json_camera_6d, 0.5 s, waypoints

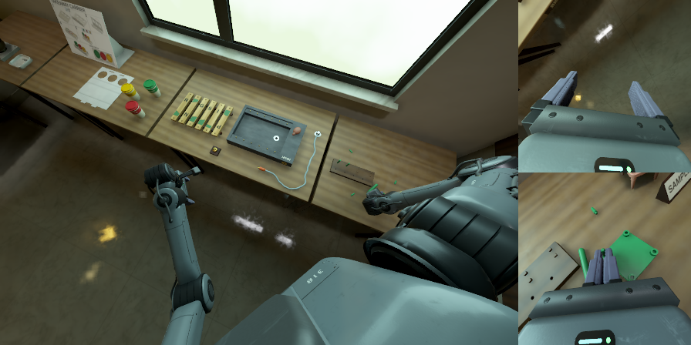R 631 117 894, 67 -12 73, 46 84 -28, 6. L -302 79 731, 1 33 94, 32 89 -31, 94. Base. Camera 915, 0 -34 -94
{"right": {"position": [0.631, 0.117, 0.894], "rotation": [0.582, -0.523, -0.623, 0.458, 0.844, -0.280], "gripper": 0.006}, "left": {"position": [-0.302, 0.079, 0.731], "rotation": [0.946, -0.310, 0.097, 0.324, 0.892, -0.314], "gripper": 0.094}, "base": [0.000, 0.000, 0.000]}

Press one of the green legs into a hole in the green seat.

{"right": {"position": [0.631, 0.118, 0.899], "rotation": [0.584, -0.522, -0.621, 0.458, 0.844, -0.278], "gripper": 0.000}, "left": {"position": [-0.302, 0.079, 0.731], "rotation": [0.946, -0.310, 0.096, 0.324, 0.892, -0.313], "gripper": 0.094}, "base": [0.000, 0.000, 0.000]}
